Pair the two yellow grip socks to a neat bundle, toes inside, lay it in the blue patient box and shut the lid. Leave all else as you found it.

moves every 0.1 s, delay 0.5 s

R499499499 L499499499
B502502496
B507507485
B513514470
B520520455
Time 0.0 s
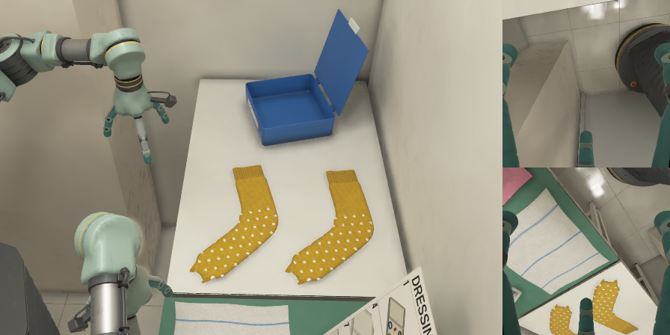C545 R442716371500600500466500594142t500418647i571541647m429541647e444677303 L428711490500600500534500406142t500582647i571459647m429459647e360666505

B525525444
B529528435
B532530430
B533531428
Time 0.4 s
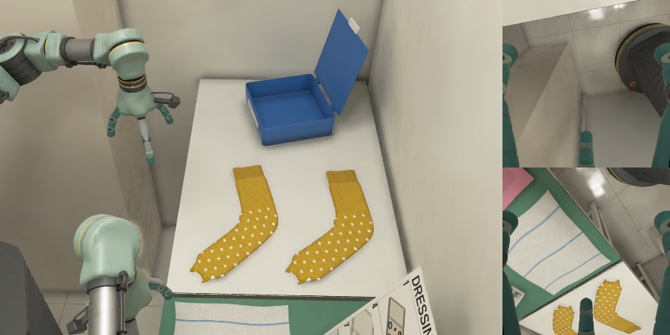C545 R443716369500600500469500595142t500418647i571541647m429541647e443677303 L432710489500600500531500405142t500582647i571459647m429459647e363666505

B532530429
B530528434
B526525443
B521520454
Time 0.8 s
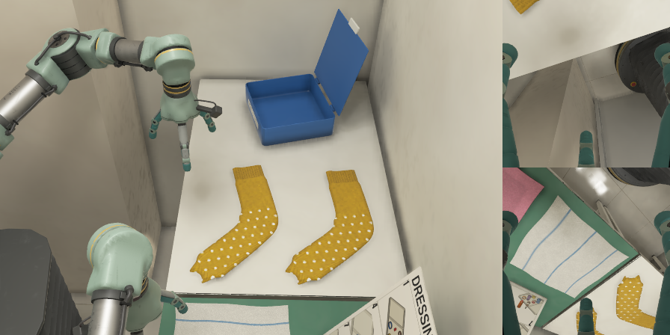C545 R448716364499600500486500599142t500418647i571541647m429541647e437677298 L459711484500600500514500401142t500582647i571459647m429459647e391667511

B514514467
B507508482
B503505494
B504511500
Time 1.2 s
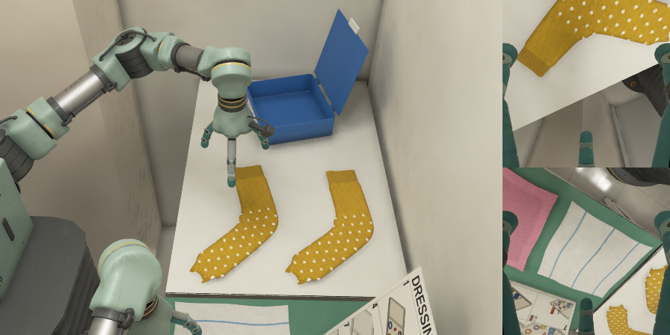C545 R453716355499600500508500600142t500418647i571541647m429541647e426677293 L490711470500600500492500400142t500582647i571459647m429459647e434666511

B509523500
B514536499
B518546498
B521553498
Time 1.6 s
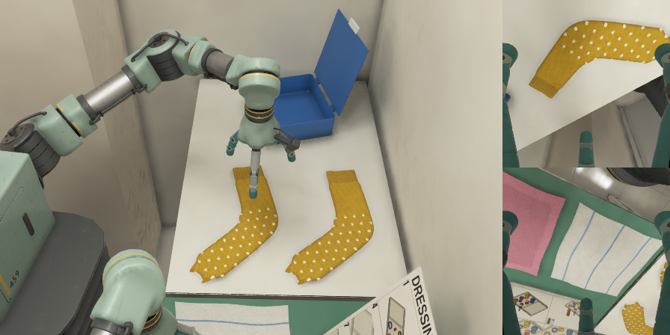C545 R454716352499600500515500599142t500418647i571541647m429541647e423677292 L499711464500600500485500401142t500582647i571459647m429459647e445666509

B523558498
B523559497
B522557497
B520552498
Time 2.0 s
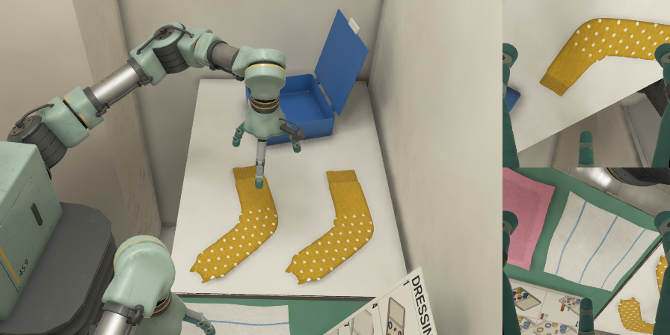C545 R459716362500600501515499599142t500418647i571541647m429541647e428677301 L504710474500600500485501401142t500582647i571459647m429459647e450667517

B517545499
B514535499
B510524499
B505512499
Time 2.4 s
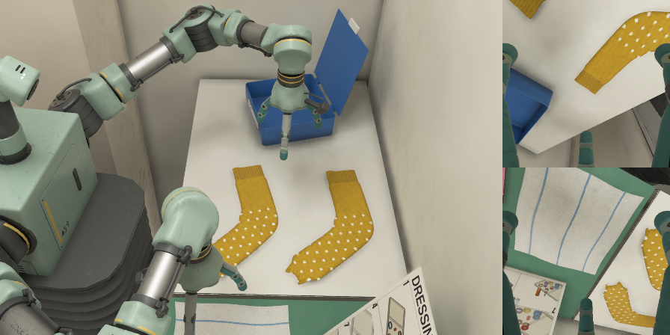C545 R473716385499600500516500599142t500418647i571541647m429541647e440677322 L518711497500600500484500401142t500582647i571459647m429459647e464666539

hold
hold
hold
hold
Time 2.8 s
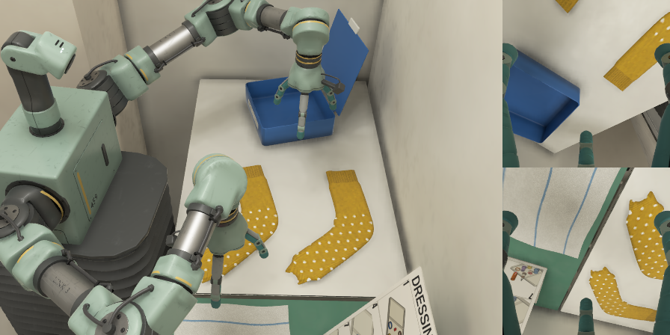C545 R482716402499600500516501599142t500418647i571541647m429541647e450677340 L528711514500600499484499401142t500582647i571459647m429459647e475666557

hold
hold
hold
hold
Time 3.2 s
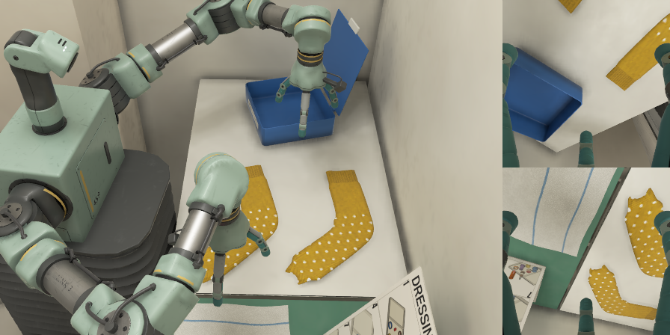C545 R482716402500600500516500599142t500418647i571541647m429541647e451677343 L528710513500600500484500401142t500582647i571459647m429459647e477666559

hold
hold
hold
R507505505500498500500t500506500i495497500m505497500 L504506499500498500500t500494500i495503500m505503500
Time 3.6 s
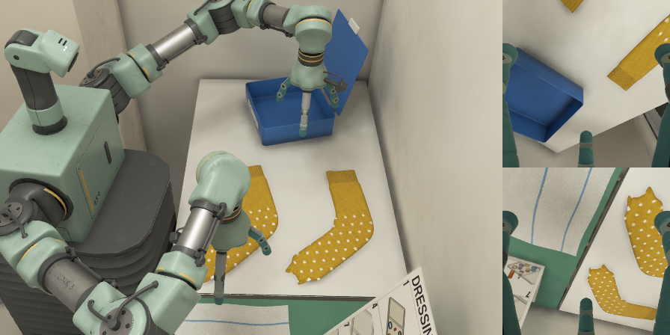C545 R483716403499600500516500599142t500418647i571541647m429541647e451677343 L529711514500600500484500401142t500582647i571459647m429459647e477666560

R515512511500495500500t500512500i490494500m510494500 L510515497500496500500t500488500i489506500m511506500
R526521518500492500500t500511500i490494500m510494500 L518525495500494500500t500489500i490506500m510506500
R534527523500490500500t500509499i491495499m509495499 L523532494500493500500t500491500i491505500m509505500
R539531526500489499500t500506500i491495500m509495500 L526537493500492500500t500494500i491506500m509506500
R540533527500489499500t500505500i490495500m510495500 L527539493500491499500t500495500i490506500m510506500
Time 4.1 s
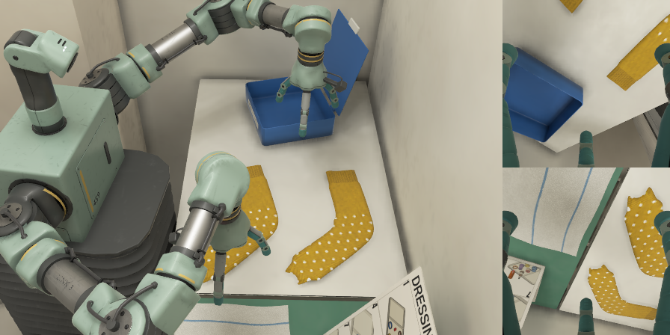C545 R483716403500600500516500599142t500418647i571541647m429541647e452677343 L529711514500600500484500401142t500582647i571459647m429459647e477667559

R541534528500488499500t500506500i490494500m510494500 L527539493500491499500t500495500i490505500m510505500
R540534528500488499500t500507500i490494500m510494500 L526538493500491499500t500493500i490505500m510505500
R540534527500487499500t500508500i490494500m510494500 L526538493500490500500t500492500i490506500m510506500
R538534526500487499500t500508500i490494500m510494500 L525538494500490500500t500492500i490506500m510506500
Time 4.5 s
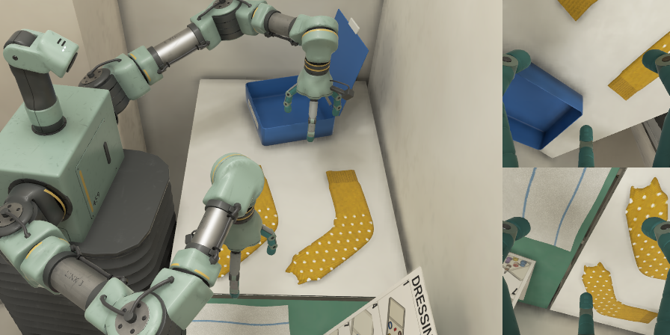C545 R490722407499600500509500600121t500431647i559534647m441534647e457679348 L534718513500600500490500401122t500569647i560466647m440466647e480671557

R535534523501490499500t500508500i490494500m510494500 L523538494500492499500t500492500i490506500m510506500
R530533520501494499500t500508500i490494500m510494500 L521537495t500492500i490506500m510506500
R523531516t500509500i489494500m511494500 L516534495500498499500t500491500i489506500m511506500
R517528512500499499500t500511500i489494500m511494500 L512530496t500490500i489506500m511506500
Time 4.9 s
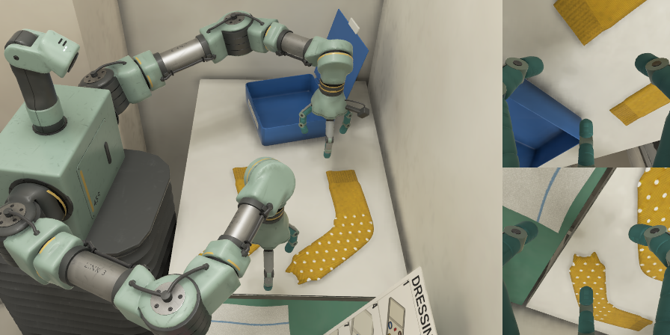C545 R504733417499600500495500600098t500439647i548528647m452528647e465685360 L544731510500600500500500400099t500562647i548472647m452472647e485678550

R511524508t500512500i495497500m505497500 L508525497t500488500i495503500m505503500
R508519505t500512500i496497500m504497500 L505519498t500488500i495503500m505503500
R504511503t500512500 L502512498t500487500
Rt500505498i490494497m510494497 Lt500497499i493504498m507504498
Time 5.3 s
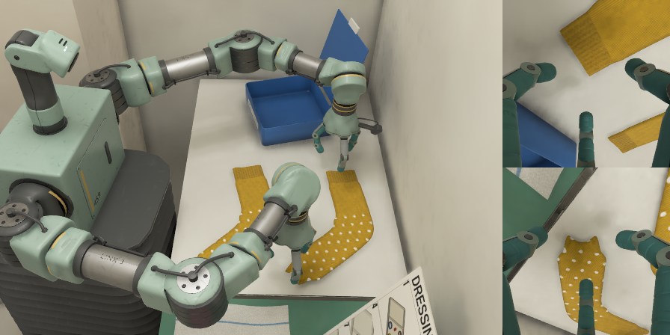C545 R517745425499600500483500599074t500449647i536521647m464521647e472691371 L552745509500600500510500400074t500552647i536479647m464479647e490686543

Rt500503500i499500500m501500500 Lt500490497i485509494m515509494
Rt500505499i494497498m506497498 Lt500497500i501500500m499500500
R498499500t500513497i488493495m512493495
Rt500501500i501500500m499500500
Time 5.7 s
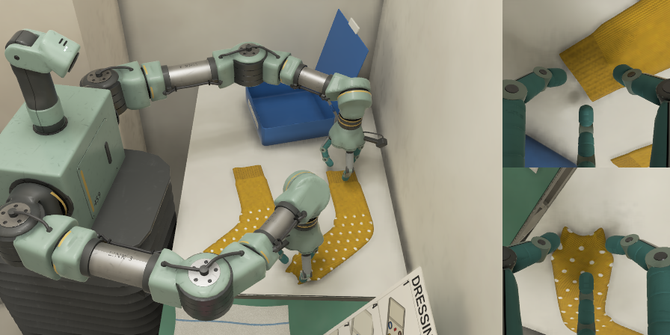C545 R522755429500600500482500598049t500464647i527515647m473515647e474697378 L557755508500600500510500401049t500536647i527485647m474485647e492693537

Ri506504502m494504502
Rt500494502
R498498499 L497497499
hold
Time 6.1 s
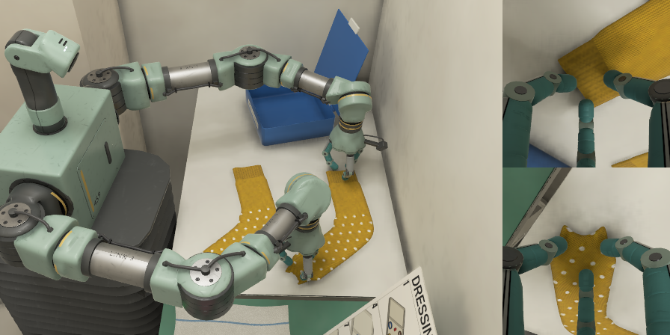C545 R523756429500600500482500598035t500471646i521512645m479512645e474697378 L557756508500600500510500401032t500528646i519489645m481489645e492693537

hold
R498498499i501500500m499500500
hold
L498498500
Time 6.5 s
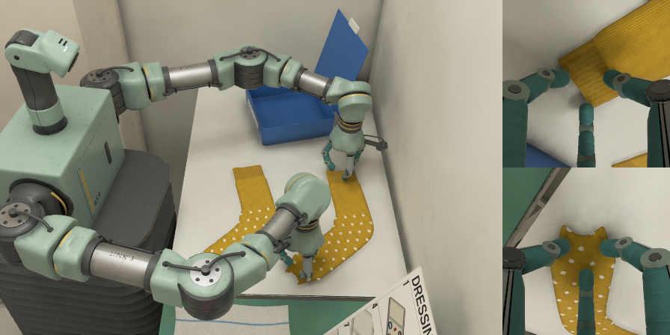C545 R523756429500600500482500598039t500471646i523514646m477514646e474697378 L557756508500600500510500401042t500529647i525486647m475486647e492693537

hold
R499499499 L498498499
R499501498 L499500497
R500502497 L500502496
R500504496 L500504496501500500500
R500505496 L500505497
R499506497500501500500 L500505497
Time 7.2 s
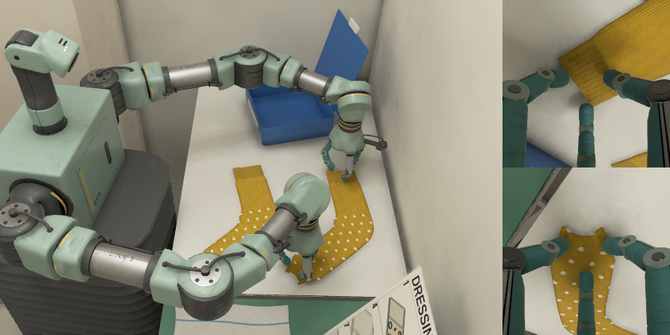C545 R522756429500600500482500598042t500471646i525514646m475514646e474697377 L557756508500600500510500401042t500529647i525486647m475486647e492693538

R499506498 L500506498
R499505499 L499505498
R499505500 L498505499
R499506500 L498506499
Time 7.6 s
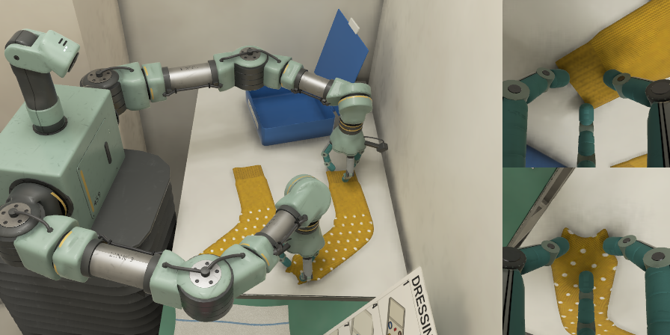C545 R523757428500600500482500598042t500471646i525514646m475514646e474698377 L557757507500600500510500401042t500529647i525486647m475486647e492694536

R499497500 L498498500
hold
R499497499
hold
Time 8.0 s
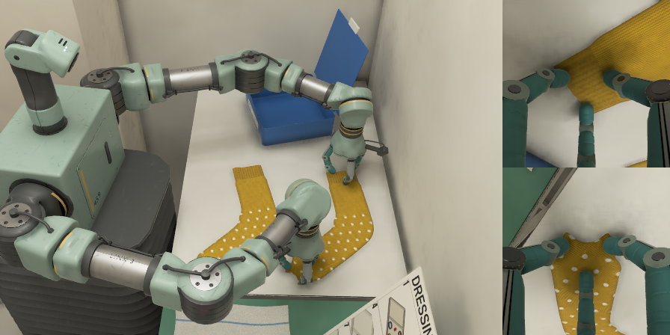C545 R523759428500600500483500599042t500471646i525514646m475514646e474699377 L558759506500600500510500401042t500529647i525486647m475486647e493695535

hold
hold
Li500499500
R499499500t500505500i496498500m504498500 L498500499t500495500i496502500m504502500
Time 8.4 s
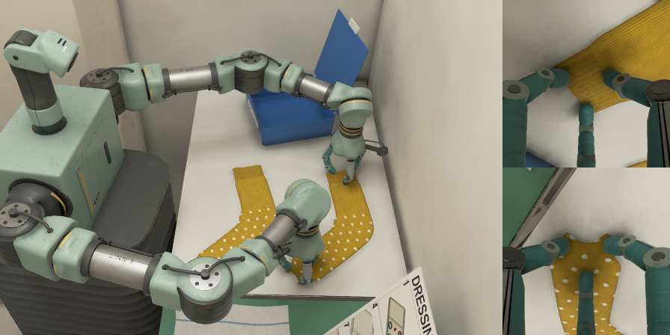C545 R523759428500600500483500599042t500471646i525514646m475514646e474700377 L558759506500600500510500401042t500529647i525486646m475486646e493695535

R499500500 L498501499
Ri496498500m504498500 Lt500494500i496502500m504502500
Rt500505500i496498500m504498500 L498501500t500494500i496502500m504502500
Ri496498500m504498500 Lt500495500i496502500m504502500
Rt500505500i496498500m504498500 Lt500494500i496502500m504502500
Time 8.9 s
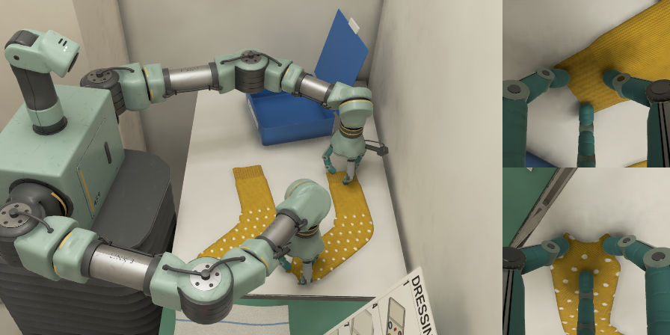C545 R523759428500600500483500599042t500471646i525514646m475514646e474699377 L558759506500600500510500401042t500529647i525486646m475486647e493695535

Rt500505500i496498500m504498500 Lt500495500i496502500m504502500
Rt500505500i496498500m504497500 Lt500495500i496502500m504502500
Rt500505500i496498500m504497500 Lt500495500i496502500m504502500
Rt500505500i496498500m504497500 Lt500495500i496502500m504502500
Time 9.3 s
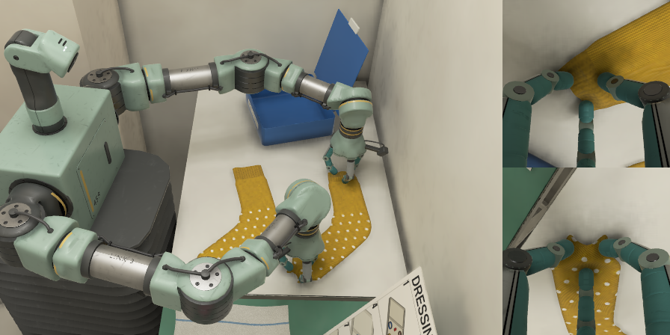C545 R523759428500600500483500599029t500478646i520511646m480512647e474700377 L557759506500600500510500401028t500521647i520489646m480489646e493695535

Rt500505500i496498500m505497500 Lt500495500i496502500m504502500
Rt500505500i496498500m505497500 Lt500495500i497503500m503503500
Rt500505500i496497500m505497500 Lt500495499i497503500m503503500
Rt500505500i495497500m506497499 Lt500494499i496503500m504503500
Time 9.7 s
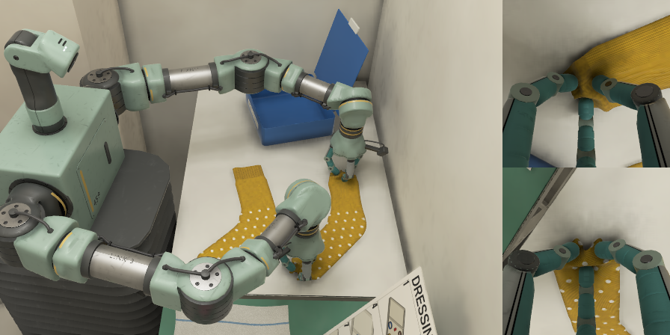C545 R523759428500600500483500599020t500484646i516509646m483510647e474700377 L557759506500600500510500401019t500515647i516491646m484491646e493695535

Rt500505500i495497500m506497499 Lt500495500i496502500
Rt500506499i494497499m506496499 Lt500498500i496502500m504503500
R497494499t500507499i493496499m506496499 L497495500t500500499i495503499m505503499
R495483499t500503498i496497498m504497498 L494484500i494504499m506504499
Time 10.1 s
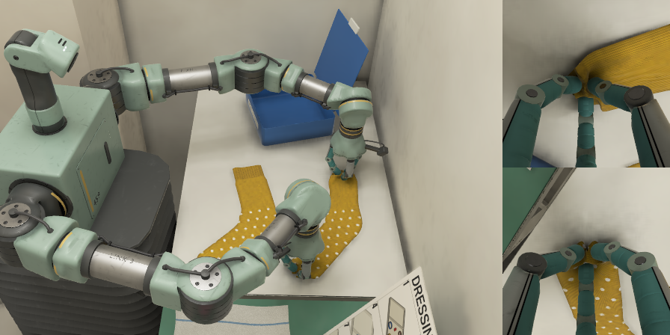C545 R523759428500600500483500599009t500490647i512507647m488507647e474700377 L557759506500600500510500401008t500509647i511493646m489493646e493695535

R490469498t500513493i484490490m516490490 L487470500i494504499m501501499
R482456496500499500500t500523486i472483479m527484480 L477456498499500499500i493504499
R473452493500498500500t500529481i466479470m534480471 L465452495499498499500i492504499
R467455490500496500500 L455455492500496500500t500494497i491505495m508504496
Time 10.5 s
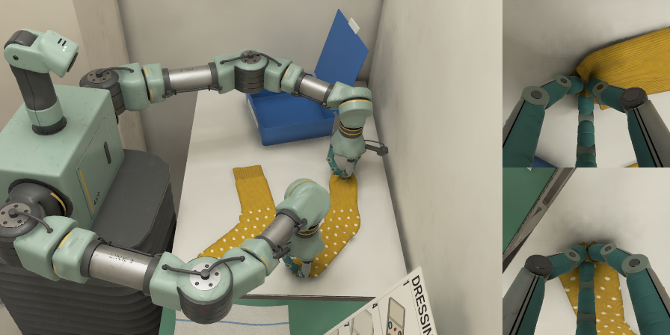C545 R523759428500600500483500599005t500492648i510506648m490506648e474700377 L557759506500600500510500401005t500508648i510494648m490494648e493695535

R465462488500495500500t500528481 L451461490500495500500t500484491i480511485m520511487
R466469487500494500500 L451468490500495501500t500475485i470517473m530517477
R468474487500495500500 L454473491500495500500t500473482i467519469m533518472
R472477489500496500500 L459477492500496501500
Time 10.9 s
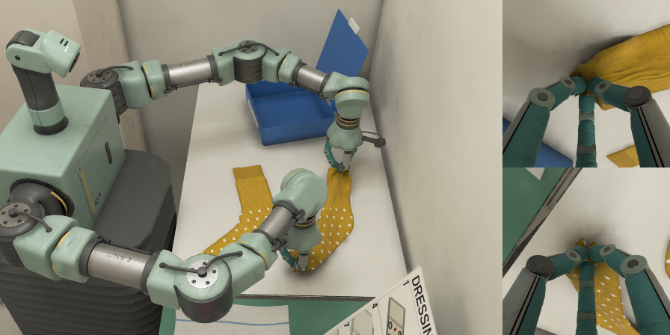C545 R519749427500600500482500598003t500493648i509506648m491506648e473694375 L553749506500600500510500401004t500511648i507496649m490495648e491690539

R476481491500497501500 L465481493500496501500t500474483
R480485493500497501500 L472484494
R486489495 L480489495500498500500
hold
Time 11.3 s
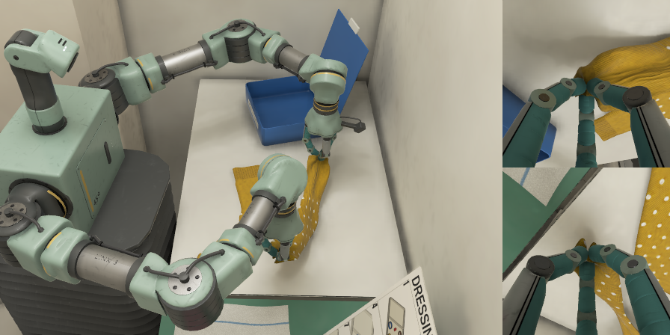C545 R508737424501600500477500597002t500493648i508506648m491506648e469686367 L538737503501600500516500401001t500509647i506496648m492495647e486682551

R496497498
hold
L499499500500500501500
hold
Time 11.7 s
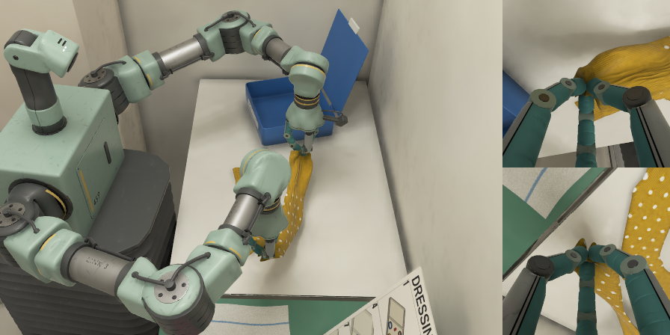C545 R500730421500600500473500596002t500493648i508506648m491506648e465681360 L526731500501600500520500402001t500509647i506496648m492495647e483679556

hold
R507498508500499500500 L505498508500499500500
R516498516 L511498516
R524499524500498499500 L517499525500498500500
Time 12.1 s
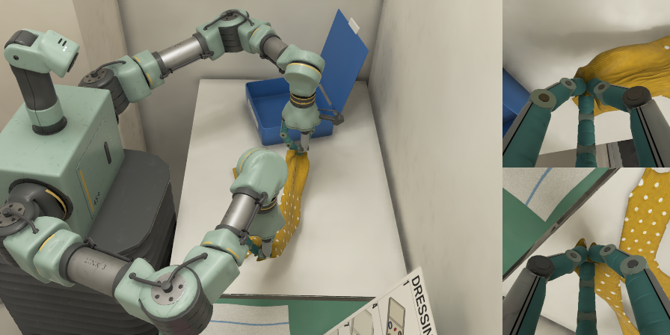C545 R500730420500600500473500596002t500493648i508506648m491506648e465681360 L525730500501600500520500402001t500509647i506496648m492495647e482678557

R526501527500498499500 L519501529500498500500
R520507528500498499500 L514506530500497499500
R511513527500498499500 L506513529
R496520522 L492520523
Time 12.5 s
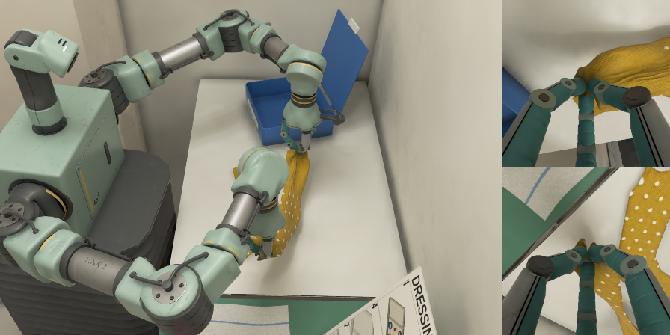C545 R502730422500600500472500596002t500493648i508506648m491506648e466681363 L527730502500600500521500402001t500509647i506496648m492495647e482678557

R483525516 L481525516
R473526510 L472526510
R469526508 L468526508
R467525508 L466524508
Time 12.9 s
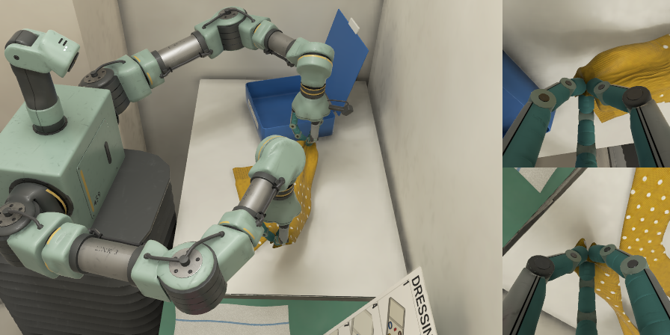C545 R509731430500600500470500595002t500493648i508506648m491506648e470680371 L532731511500600500523500403001t500509647i506496648m492495647e481678559

R466525508 L466524509
R466525509 L466524509
R467524508 L467524509
R469523508 L469523508500500501500
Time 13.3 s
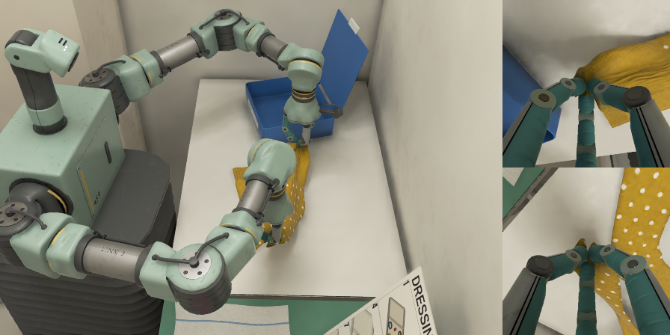C545 R504740436501600500469500595002t500493648i508506648m491506648e472686374 L526740517501600500524500403001t500509647i506496648m492495647e477683566

R472522507 L472522507
R476519505 L476519505
R481515504 L481515504
R488509502 L488509502
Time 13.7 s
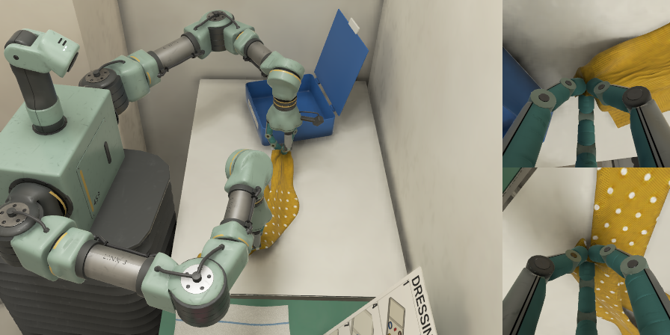C545 R493749439501600500469500595002t500493648i508506648m491506648e472694372 L515749520501600500524500403001t500509647i506496648m492495647e471689574

R494504501
hold
hold
hold
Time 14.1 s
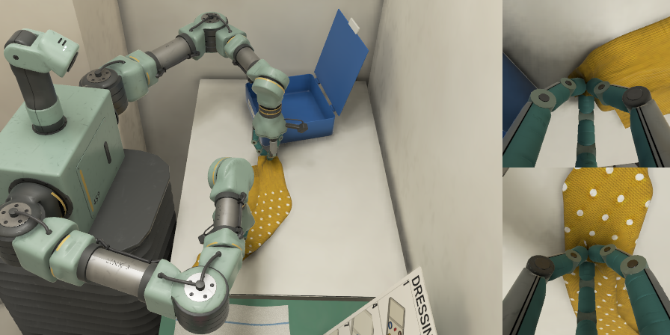C545 R483757442501600500469500595002t500493648i508506648m491506648e472701373 L505757522500600500524500403001t500509647i506496648m492495647e465694580

Ri467480471m532480472 Lt500475483i468519470m531518473
Rt500514490i479487483m521487483 Lt500487491i480512482m520511485
Rt500487498i505502496m495502496 Lt500512498i507497495m494496497
Rt500471500i525513499m476513499 Lt500525500i525486498m475486500
Rt500466500i529516500m471516500 Lt500532501i530482500m471483501
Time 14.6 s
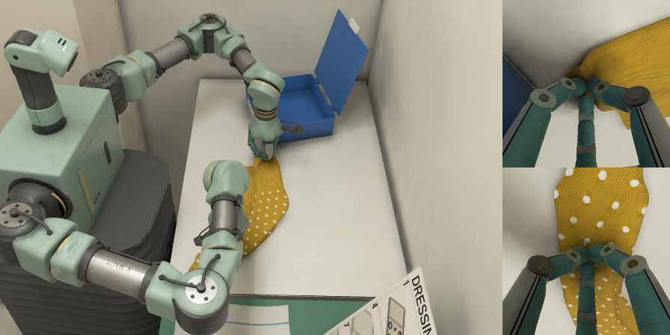C545 R482758442501600500469500595002t500494648i508506648m491506648e472703373 L504758523500600500524500403001t500509647i506496648m492495647e464695581

Rt500475500m476514501
Rt500490499i511506500m489506500 Lt500511500i512493500m489494500
Rt500498500i503502500m497502500 Lm497498500
R498498499 L499496500
R495494497e499502498 L497488503t500499500
R492491495 L496478508
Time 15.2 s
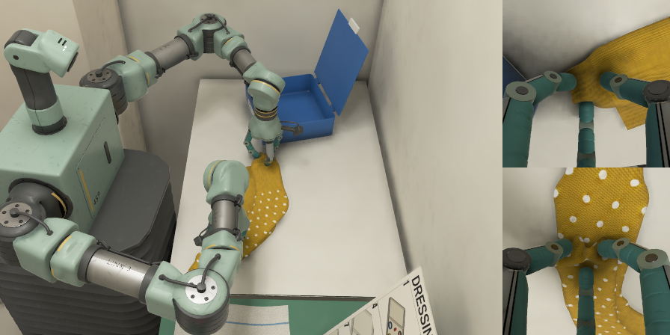C545 R482758442501600500469500595044t500469647i525515647m475514647e472703373 L504758523500600500524500403043t500531646i524486646m475486646e464695581

R489494493500500501500 L493472516500499499500
R488500491 L491471524500498500500
R491506493 L490475528500497500500
R494508496 L491480528500497500500i499499500
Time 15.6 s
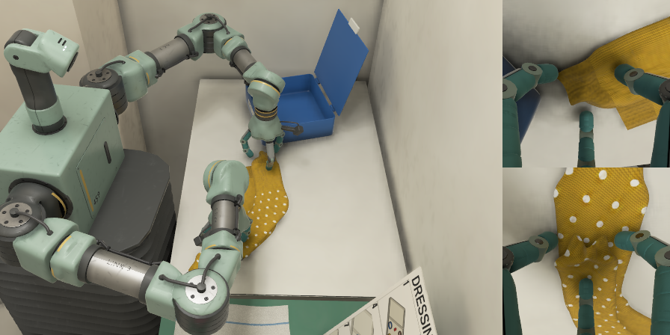C545 R482758442501600500469500595067t500459646i536521647m464521646e472703373 L504758523500600500524500403067t500542646i536479646m464479646e464695581

R497507499 L492485524500497500500
R499505499 L493490519500497500500i500498501
R499503499 L495494512
Rm501500500
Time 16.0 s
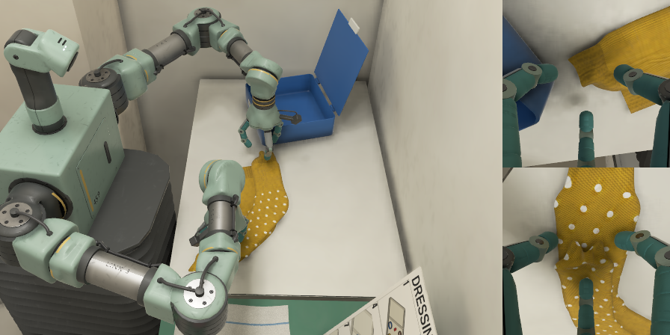C545 R479756440500600500469500595067t500459647i536521647m464521647e471703371 L503751527501600500525499403066t500541646i536480646m464479646e460691584

hold
Li501497500
Ri499499500
L499498499i502497500
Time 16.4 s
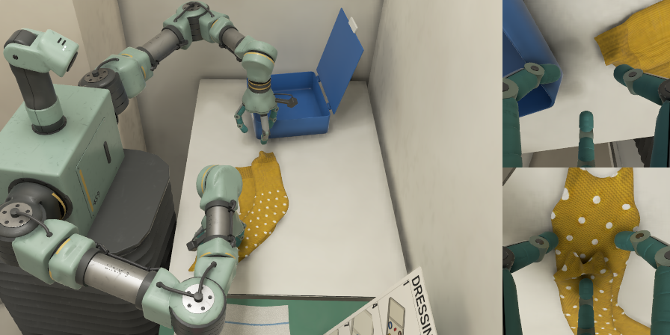C545 R478759439500600500469500595067t500459647i536521647m464521646e471705370 L500745536501600499528499404065t500541646i534481646m464479646e452690590

hold
Rm501500501
L500498499
hold
Li501500500
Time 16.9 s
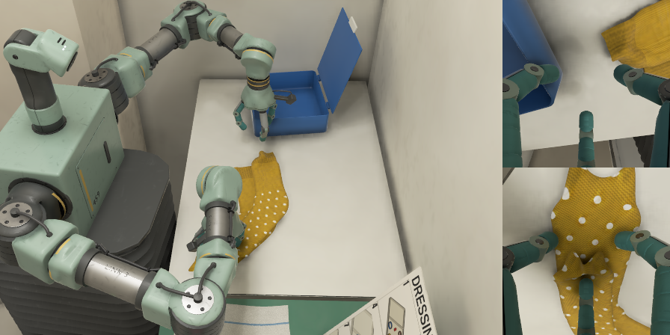C545 R478759439500600500469500595066t500459647i536520647m464521646e471705370 L500745538500600499529499404066t500541646i535479647m464479646e452690590

Li500501500
L499498499
Ri499500499 Li499501500
Li499501500
R497496499m500500501
R495486498i501500500
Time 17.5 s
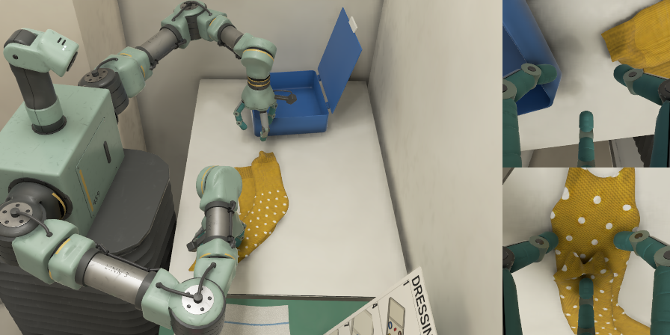C545 R478759439500600500469500595066t500459647i535520647m465520647e471705370 L500745537500600499529499404067t500541646i536478647m464479646e452690590

R490485497500501500500
R485492496500503500500m501500500
R484503495m500500499
R488511496
R494511498
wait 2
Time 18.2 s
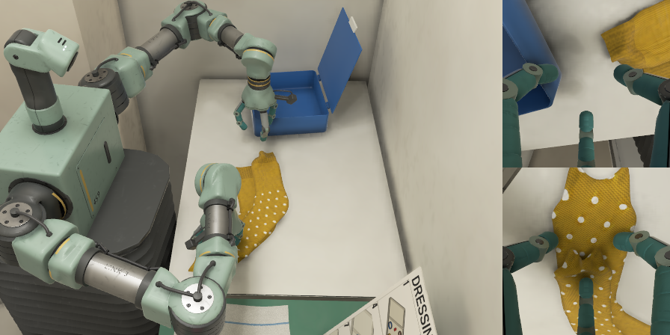C545 R477756439500600500470500595066t500459647i535520646m464520647e470703369 L500745537500600499529499404066t500541646i536479647m464479646e452690590

hold
R500491500t500504500i497499500m503499500 L503502488t500496500i496502500m503502500
R502483502t500511500i491495500m510495500 L507507478t500489500i490506500m510506500
R509482508t500510498i488493498m512493498 L509514470t500494499i491505498m508505498
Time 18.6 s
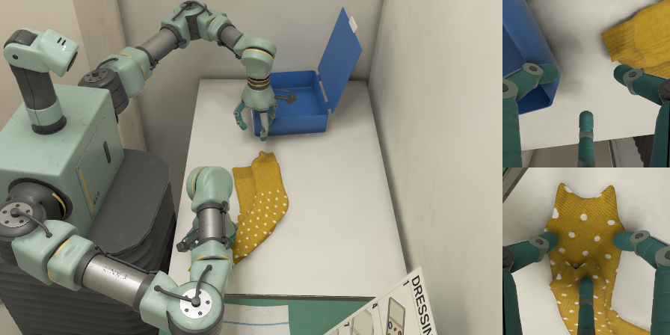C545 R473759438500600500472500596066t500459647i535520646m464521647e470706368 L500745537501600499529499404066t500541646i536479647m464479646e452690590

R515487513t500519494i476486491m524486491 L510520469t500499500i498501500m502501500
R518495516t500502501i499500501m501500501 L508525473t500499500i499501500m501501500
R516502515t500502501i498499501m502499501 L507527478t500489497i488507496m512507496
R511509510t500494503i509505504m491505504 L503525486t500498500i498502500m502501500
